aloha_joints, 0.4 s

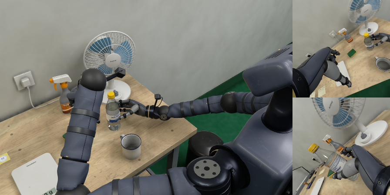R joints 53 11 -80 54 70 18 78, 692 92 950, 20 98 -4, 98 -20 0, 79, tips 15 2 126, 21 95 127, 4 98 126, -12 98 122, -28 97 106. L joints 76 60 -45 111 68 -97 40, 531 301 1201, 0 0 -100, -100 0 0, 72, tips 15 12 123, 16 -105 124, 6 -44 75, -10 -40 66, -22 -39 60. Torso joints 751. Camera -119 570 1849, 59 -47 -66, -62 -78 0
[1.334, 1.039, -0.784, 1.938, 1.186, -1.693, 0.706, 0.75, 0.015, 0.012, 0.123, 0.016, -0.105, 0.124, 0.006, -0.044, 0.075, -0.010, -0.040, 0.066, -0.022, -0.039, 0.060, 0.921, 0.194, -1.400, 0.934, 1.214, 0.321, 1.369, 0.83, 0.015, 0.002, 0.126, 0.021, 0.095, 0.127, 0.004, 0.098, 0.126, -0.012, 0.098, 0.122, -0.028, 0.097, 0.106, 0.751]

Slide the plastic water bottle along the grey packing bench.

[1.334, 1.039, -0.784, 1.938, 1.186, -1.693, 0.706, 0.75, 0.015, 0.012, 0.123, 0.016, -0.106, 0.124, 0.007, -0.043, 0.075, -0.010, -0.040, 0.066, -0.021, -0.039, 0.060, 0.954, 0.007, -1.440, 0.700, 1.174, 0.360, 1.445, 0.59, 0.016, 0.010, 0.124, 0.021, 0.090, 0.126, 0.004, 0.092, 0.126, -0.012, 0.097, 0.122, -0.028, 0.097, 0.106, 0.751]
